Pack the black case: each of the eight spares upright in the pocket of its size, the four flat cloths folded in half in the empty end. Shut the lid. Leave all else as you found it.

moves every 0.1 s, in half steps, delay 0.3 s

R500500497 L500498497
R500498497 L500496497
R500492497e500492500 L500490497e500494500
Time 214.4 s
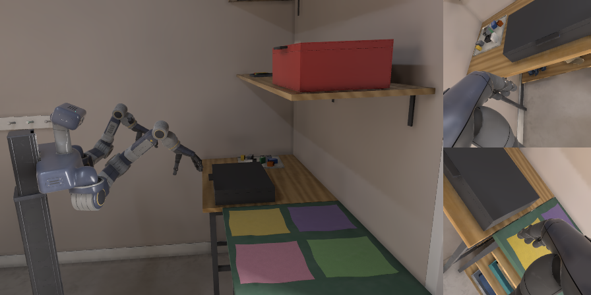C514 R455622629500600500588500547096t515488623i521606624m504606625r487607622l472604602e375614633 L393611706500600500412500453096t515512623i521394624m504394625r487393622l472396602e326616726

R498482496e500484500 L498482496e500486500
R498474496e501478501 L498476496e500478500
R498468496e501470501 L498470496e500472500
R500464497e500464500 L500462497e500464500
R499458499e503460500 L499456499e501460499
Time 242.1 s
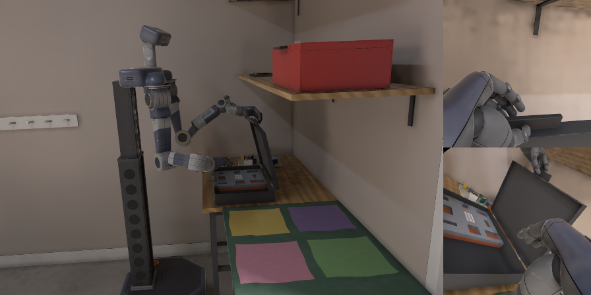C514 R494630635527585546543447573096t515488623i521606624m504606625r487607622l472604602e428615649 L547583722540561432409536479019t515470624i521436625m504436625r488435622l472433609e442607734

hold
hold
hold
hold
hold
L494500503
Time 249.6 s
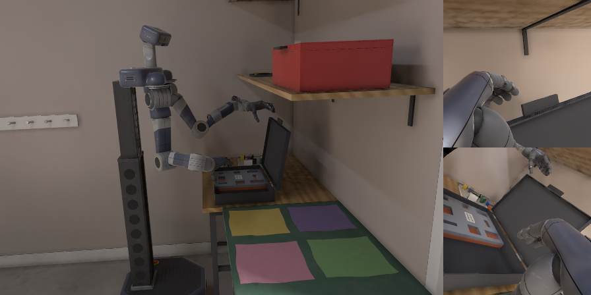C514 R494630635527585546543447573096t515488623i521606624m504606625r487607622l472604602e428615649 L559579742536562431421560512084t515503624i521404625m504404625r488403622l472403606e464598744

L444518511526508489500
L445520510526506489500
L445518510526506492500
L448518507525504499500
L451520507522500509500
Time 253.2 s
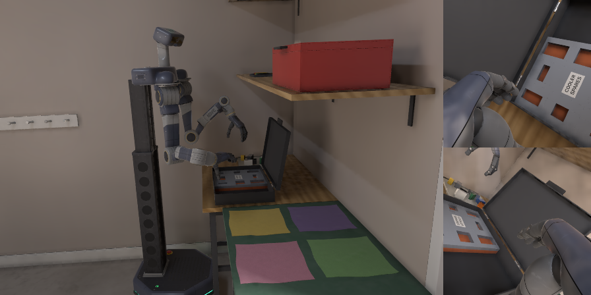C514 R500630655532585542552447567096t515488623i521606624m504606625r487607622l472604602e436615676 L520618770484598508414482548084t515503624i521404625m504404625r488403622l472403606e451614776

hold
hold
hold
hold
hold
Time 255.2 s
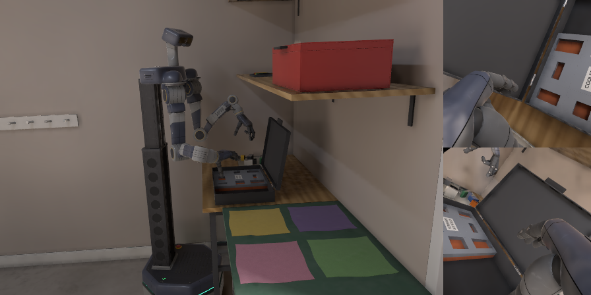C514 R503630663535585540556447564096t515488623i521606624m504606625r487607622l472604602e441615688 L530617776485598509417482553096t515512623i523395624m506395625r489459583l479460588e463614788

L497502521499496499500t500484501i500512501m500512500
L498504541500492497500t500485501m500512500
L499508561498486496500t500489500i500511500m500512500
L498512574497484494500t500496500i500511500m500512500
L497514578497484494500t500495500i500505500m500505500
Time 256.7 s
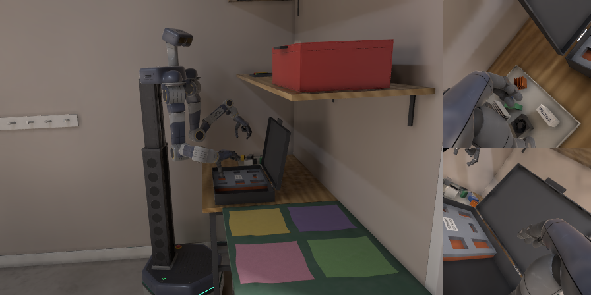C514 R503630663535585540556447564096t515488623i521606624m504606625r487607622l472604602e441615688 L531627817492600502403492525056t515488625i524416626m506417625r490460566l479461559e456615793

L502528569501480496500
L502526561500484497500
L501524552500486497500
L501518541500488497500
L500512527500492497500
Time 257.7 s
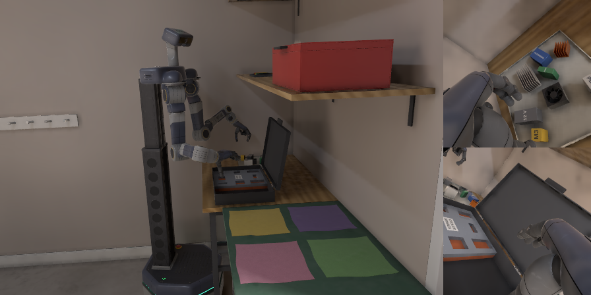C514 R503630663535585540556447564096t515488623i521606624m504606625r487607622l472604602e441615688 L532639846498600499400498498060t515491625i523416626m506416625r490460566l478461560e463615794

hold
L500498500
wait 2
Lt500499500m500501500
L499500501500492500500t500494500i500508500m500505500
L499502504501486499500i500510500
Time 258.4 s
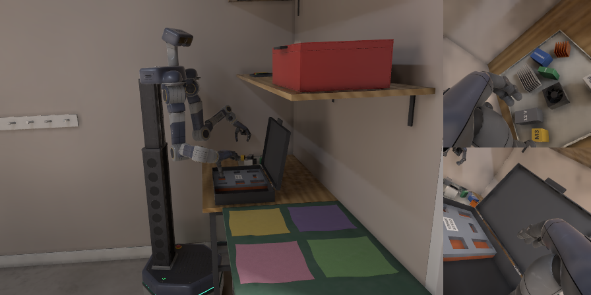C514 R503630663535585540556447564096t515488623i521606624m504606625r487607622l472604602e441615688 L533639846498600500400498498060t515491625i523416626m506416625r490460566l478461560e463615794

L499504507501478499500i500504500m500505500
L498508509500472500500t500496500i500504500m500505500
L499510507500470500500t500496500m500505500
L500512508501470499500t500496500m500503500
L499512510501470499500t500490499i500506499m500505499r500500499l501500499
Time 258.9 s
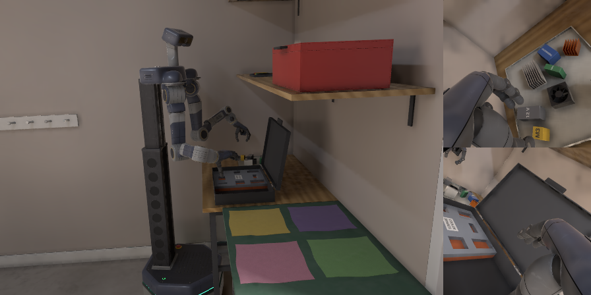C514 R503630663535585540556447564096t515488623i521606624m504606625r487607622l472604602e441615688 L533639847499600500401499485048t515485625i523423626m506422625r490460566l478461560e460615794

L499514510501472499500t500499500i500500499m501500500r500499500l501500500
L499516507501472499500i500499500m500499500
L499518507500470500500
L499518507500470500500
L500520508501470499500
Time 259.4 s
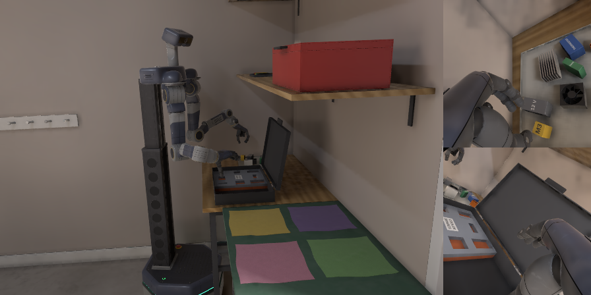C514 R503630663535585540556447564096t515488623i521606624m504606625r487607622l472604602e441615688 L533643849499600500409499459036t515478624i523428625m506427625r490460566l479461559e453616794

L499520507501470499500
L499520507500470500500
L499522507500470500500
L500522508501470499500
L500524508501470499500
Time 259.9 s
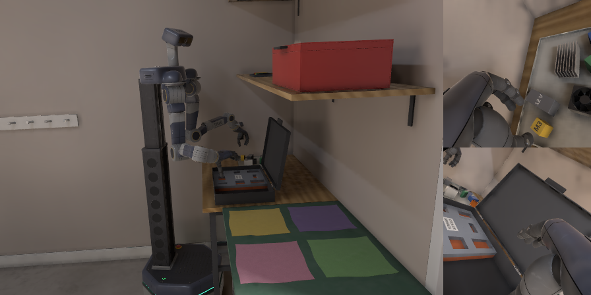C514 R503630663535585540556447564096t515488623i521606624m504606625r487607622l472604602e441615688 L533649851500600501424500435040t515481625i524426626m506425625r490459566l479461560e449616795

L500528508499472499500
L499532507500472500500
L499534507500470500500
L499536504500476500500
L497538503500484500500
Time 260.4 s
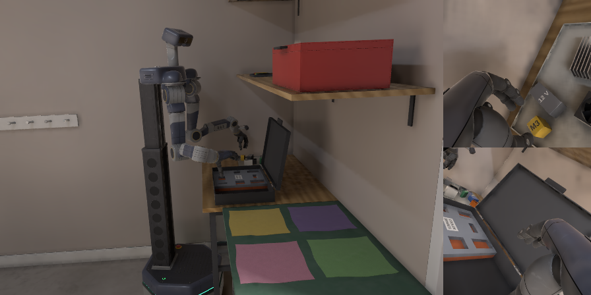C514 R503630663535585540556447564096t515488623i521606624m504606625r487607622l472604602e441615688 L534656854500600500445500416040t515481625i524426626m506425625r490459566l479461560e450616795

L499538501500492500500
L499536501
L497530500
L497520500
L500510500
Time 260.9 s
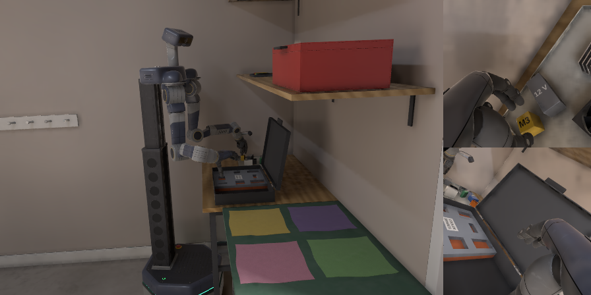C514 R503630663535585540556447564096t515488623i521606624m504606625r487607622l472604602e441615688 L534666854500600500460500409040t515481625i524426626m506425625r490459566l479461560e453616794

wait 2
L497498500
Lt500495500i500505500m500504500
Lt500494500m500505500
Li500505500
Lt500495500i500506500m500505500
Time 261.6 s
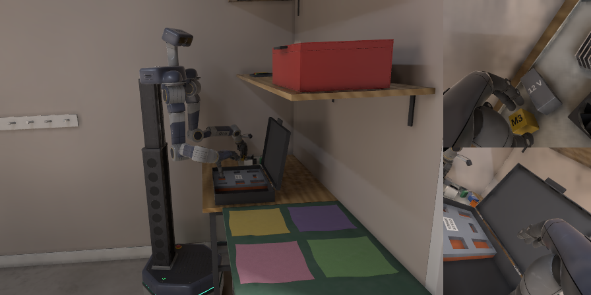C514 R503630663535585540556447564096t515488623i521606624m504606625r487607622l472604602e441615688 L534670854500600500459500409040t515481625i524426626m506425625r490459566l479461560e453616794

Lt500496500i500505500m500505500
Lt500496500i500506500m500505500
Lt500498500m500505500
Lt500499500i500502500m501500500
Lt500493498i500503499m500502499r500500499l500500499
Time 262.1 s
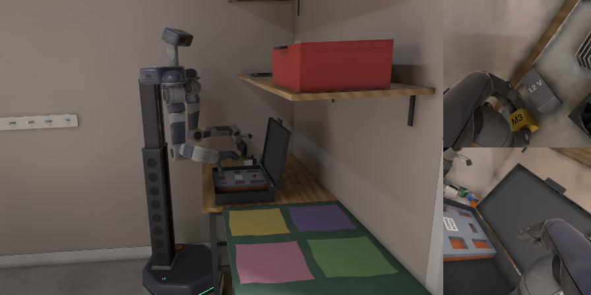C514 R503630663535585540556447564096t515488623i521606624m504606625r487607622l472604602e441615688 L534670854500600500459500409025t515473625i524434626m506433625r490459566l479461560e453616794

Lt501487496i499505498m500504498r500500497l500500497
Lt501484495i499507497m499506497
Li499508498r500500497
Lm500507498r500500497l500500498
Ll501500498
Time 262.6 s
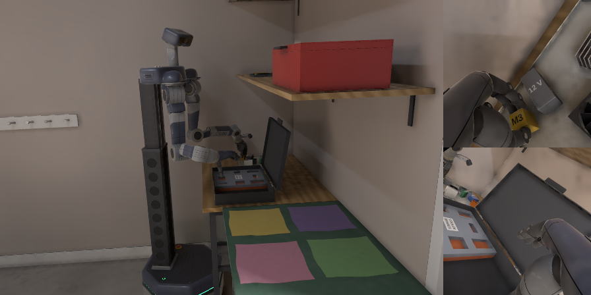C514 R503630663535585540556447564096t515488623i521606624m504606625r487607622l472604602e441615688 L534670854500600500459500409022t515472624i524435626m506434625r490459565l479460558e453616794

Lt502486497r500500497l501499498
L497496500r500500497l500499498
L497480500
L499462501t502486496r500499497l500500498
L500444500
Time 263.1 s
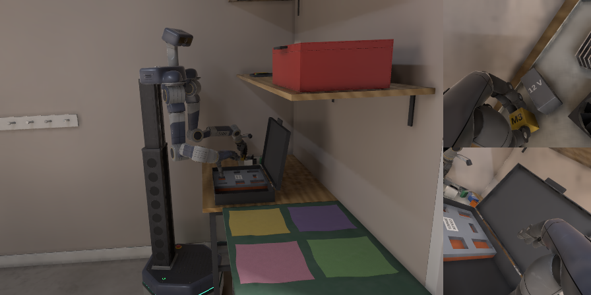C514 R503630663535585540556447564096t515488623i521606624m504606625r487607622l472604602e441615688 L534670854500600500459500409021t515471624i524436626m507435625r490460561l479460555e453616794

L496436496500504500500l500499498
L489436479500512500500r499499499
L480442460500520500500
L473452443499524499500
L470466435499524499500r500499499e427492539
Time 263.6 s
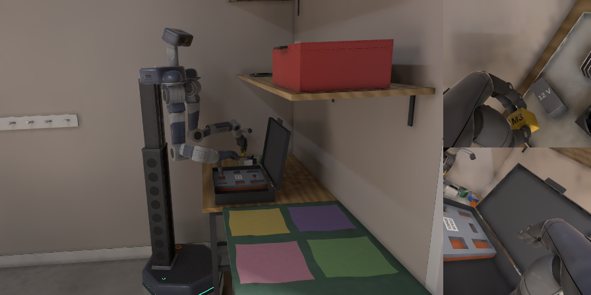C514 R503630663535585540556447564096t515488623i521606624m504606625r487607622l472604602e441615688 L534659854500600500458500409021t515471624i524436626m507435625r491459557l479459552e453616794

L470480435500522500500e429488546
L472490439500522500500
L472496439497522500500
L473498435497524500500
L471496433500524500500
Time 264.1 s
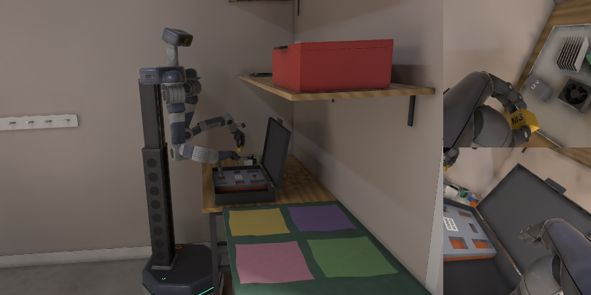C514 R503630663535585540556447564096t515488623i521606624m504606625r487607622l472604602e441616688 L527648839501600501441501420021t515471624i524436626m507435625r490458556l478458551e435614803

L468496434500522500500
L467496432500522500500
L468498431499522501500
L470498429499522501500e481478536
L470498429500522500500e485480538
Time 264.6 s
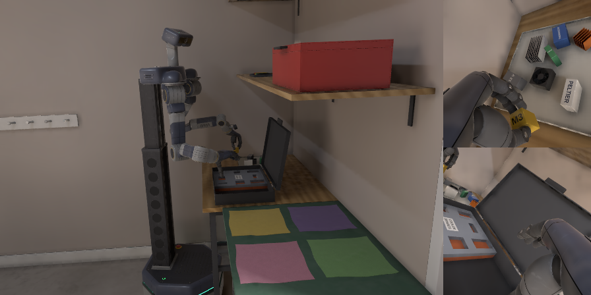C514 R503630663535585540556447564096t515488623i521606624m504606625r487607622l472604602e441616688 L520647821500600501425501434021t515471624i524436626m507435625r490457556l478458551e421608813

L468498431499522499500
L468498431499524499500
L470498429499524501500
L468498428499522501500
L468500431500522500500
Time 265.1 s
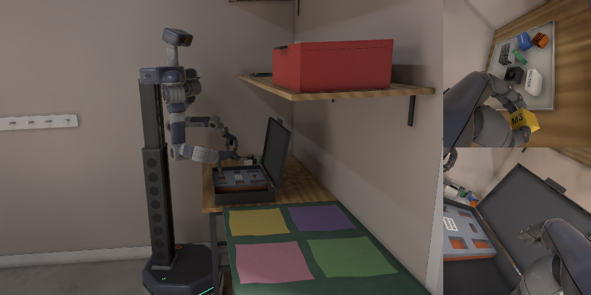C514 R503630663535585540556447564096t515488623i521606624m504606625r487607622l472604602e441615688 L511647802501600500413501451021t515471624i524436626m507435625r490457556l478458551e416602822

L468500431500522500500
L468502428500522500500e525506514
L465502425499520499500e529510510
L464506424497518500500e528514501
L467510427497518500500
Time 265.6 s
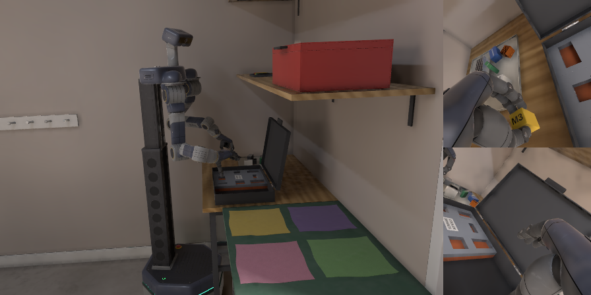C514 R503630663535585540556447564096t515488623i521606624m504606625r487607622l472604602e441615688 L503646782501600500404501471021t515471624i524436626m507435625r490457556l478458551e418601827

L474516442499518499500
L484524461499514499500
L490538478497508500500
L495548490
L497546497
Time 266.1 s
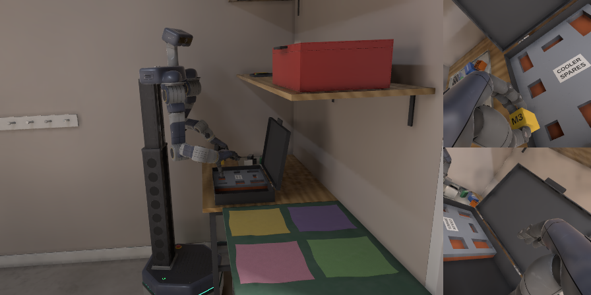C514 R503630663535585540556447564096t515488623i521606624m504606625r487607622l472604602e441615688 L495649763502600499401501489021t515471624i524436626m507435625r490457556l478458551e425605828

L497536500
L499518501
L499504501
hold
hold
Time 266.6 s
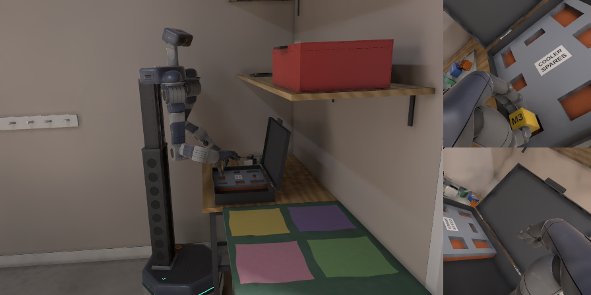C514 R503630663535585540556447564096t515488623i521606624m504606625r487607622l472604602e441615688 L493660760501600498400501492021t515471624i524436626m507435625r490457556l478458551e426605827

L497500500504500498500
L496504499508500497500
L497504497507500498500
hold
L499502501501500501500
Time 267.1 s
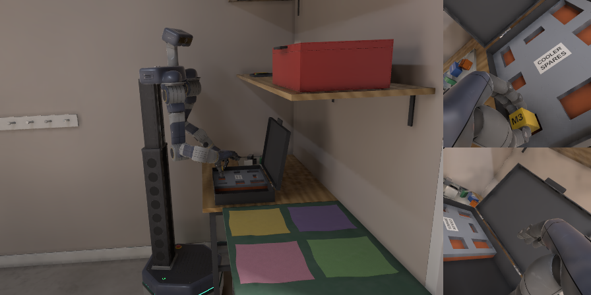C514 R503630663535585540556447564096t515488623i521606624m504606625r487607622l472604602e441615688 L493661760502600500400502492021t515471624i524436626m507435625r490457556l478458551e426605827

L497508503
L499510501
L499510501
L499510501
L499508501
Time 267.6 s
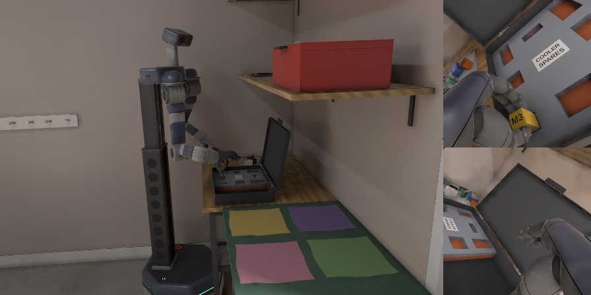C514 R503630663535585540556447564096t515488623i521606624m504606625r487607622l472604602e441615688 L493663759502600503400502492021t515471624i524436626m507435625r490457556l478458551e427606825

L499506501
L499506501
L499506501
hold
L497500500
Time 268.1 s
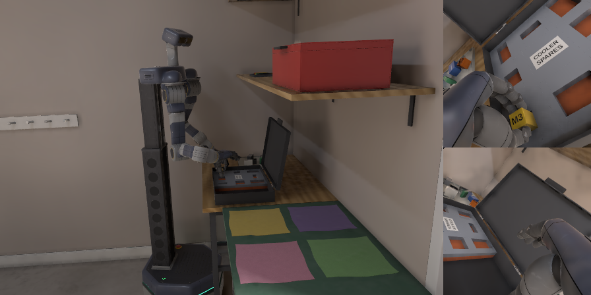C514 R503630663535585540556447564096t515488623i521606624m504606625r487607622l472604602e441615688 L493665759502600503400502492021t515471624i524436626m507435625r490457556l478458551e427606825

hold
hold
Lt501493499i499504499m500504499
Lt501500500i500500501m500501500
Lt500501500i500498500m500498500
Lt500502500i500497500m500497500
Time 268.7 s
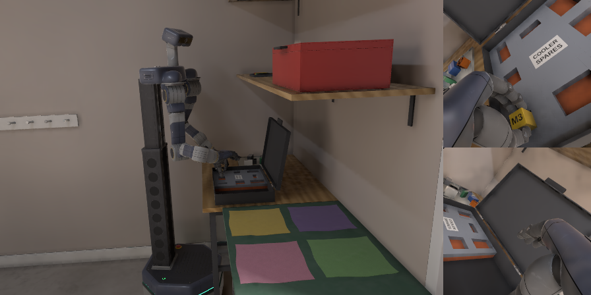C514 R503630663535585540556447564096t515488623i521606624m504606625r487607622l472604602e441615688 L493665759502600503400502492021t515471624i524436626m507435625r490457556l478458551e427606825

Lt500503499i500496499m500496499
Lt500504500i500495500m500496500r500501502l500501501
Lt500503500i500497500r500503503l500501504
Lr500502506l500501503
Lr500501504l501501505
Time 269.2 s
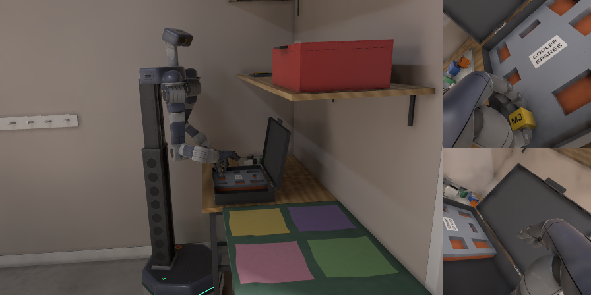C514 R503630663535585540556447564096t515488623i521606624m504606625r487607622l472604602e441615688 L493666759502600503400502492027t515474624i524432626m507432625r490457556l478458551e427606825

Lr500500503l500500503
Lr500500502l500500503
Lr500500502l500500502
Lr500500502
L499488501t500507500i500493500m500493500r500500502
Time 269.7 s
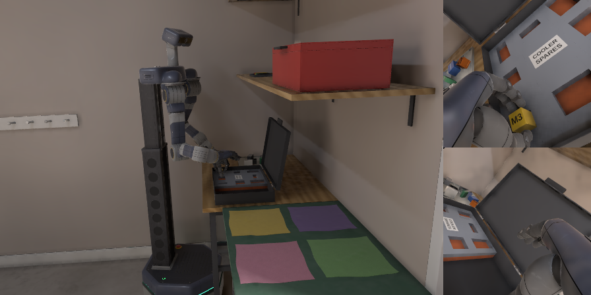C514 R503630663535585540556447564096t515488623i521606624m504606625r487607622l472604602e441615688 L493666759502600503400502492033t515477624i524429626m507429625r490460562l478460557e427606825

L499470501r500500502
L502456504501502499500r500500502l501501501
L505450507503506500500
L514450518504508501500e499496510
L527456533504510501500e495494512
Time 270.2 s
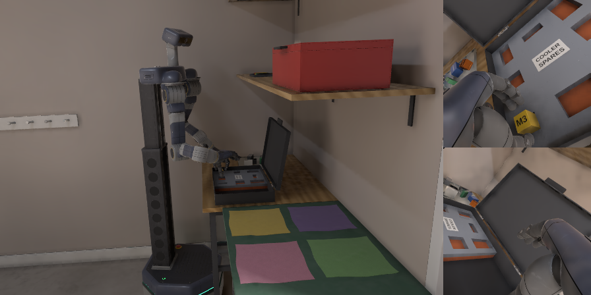C514 R503630663535585540556447564096t515488623i521606624m504606625r487607622l472604602e441615688 L493661760502600503400502492044t515483624i524423626m507423626r490460565l478460559e427606825

L541462548504512501500
L550466558506514500500
L556470567506514500500
L559474572506512500500
L557480574506512500500
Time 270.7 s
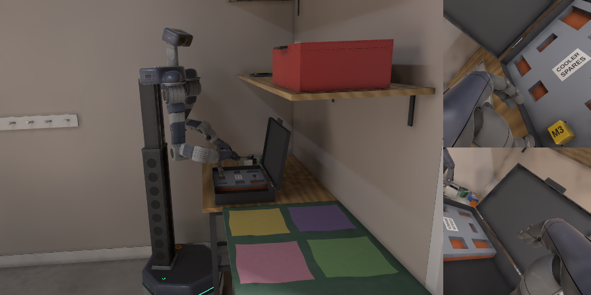C514 R503630663535585540556447564096t515488623i521606624m504606625r487607622l472604602e441615688 L501649768502600507400501502046t515484624i524423626m507422625r490460566l479461560e425605827

L555486574506512500500
L549490571506512500500
L540496569506510500500e507504495
L536500568504508498500e507504498
L535502572504506498500e508506494
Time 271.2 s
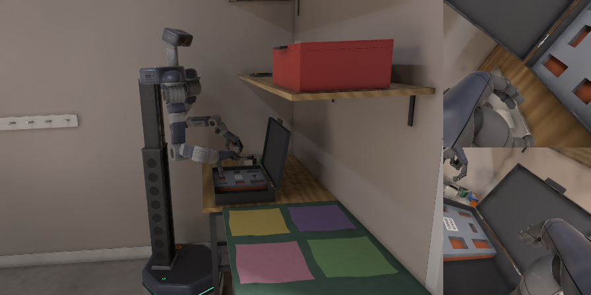C514 R503630663535585540556447564096t515488623i521606624m504606625r487607622l472604602e441615688 L517644787502599511401500514046t515484624i524423626m507422625r490460566l479461560e423604825

L533504573503506500500e511508494
L532506575501506499500
L532508578503506497500
L531508579504506498500
L528510579504506498500
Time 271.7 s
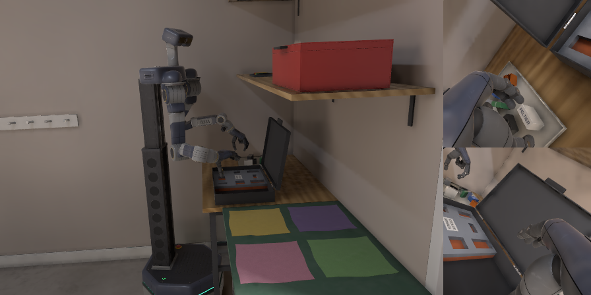C514 R503630663535585540556447564096t515488623i521606624m504606625r487607622l472604602e441615688 L527644807503599514402500521046t515484624i524423626m507422625r490460566l479461560e425606824

L528512577504506498500e530508503
L528514577504506498500e531504517
L526516575504506498500
L525516574504506498500
L523516570504506498500
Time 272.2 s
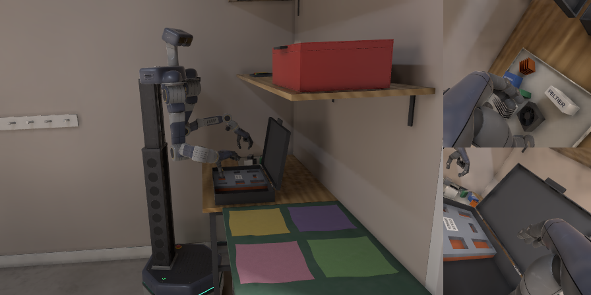C514 R503630663535585540556447564096t515488623i521606624m504606625r487607622l472604602e441615688 L536648828505599517404500527046t515484624i524423626m507422625r490460566l479461560e432609822

L523518567503506497500
L523522561503504497500
L521534557501504499500
L520550553501504499500
L516558542
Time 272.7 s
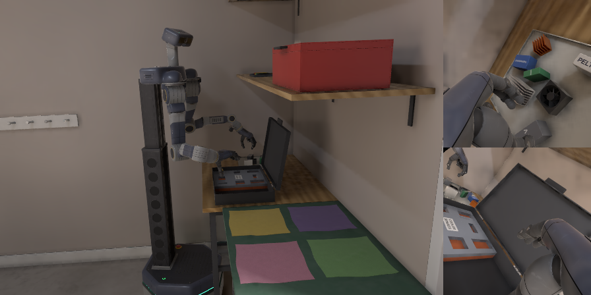C514 R503630663535585540556447564096t515488623i521606624m504606625r487607622l472604602e441616688 L543653847507598519405500532046t515484624i524423626m507422625r490460566l479461560e439606834

L508558521
L500548506
L497536497
L497522497
L497510497
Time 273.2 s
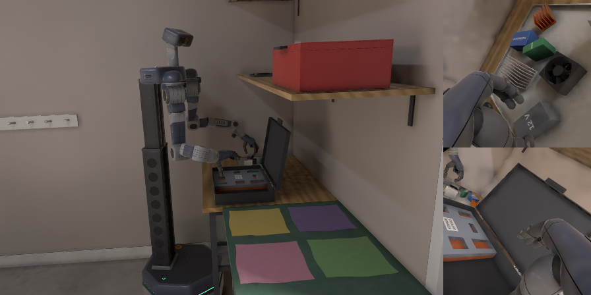C514 R503630663535585540556447564096t515488623i521606624m504606625r487607622l472604602e441616688 L548667857507598519406500534046t515484624i524423626m507422625r490460566l479461560e446602841

hold
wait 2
Lt500494500i500507500m500505500
hold
Li500507499m500505500
Lt500496500i500508499m500506500
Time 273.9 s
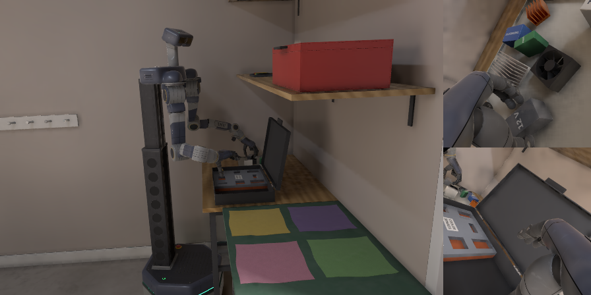C514 R503630663535585540556447564096t515488623i521606624m504606625r487607622l472604602e441616688 L547671857508598519406501534046t515484624i524423626m507422625r490460566l479461560e447603840

Lt500496500m500505500
Lt500496500m500506500
Lt500501500i499499500m500506500
Lm500506500
Lt500493499i499503500m499502499r500500499
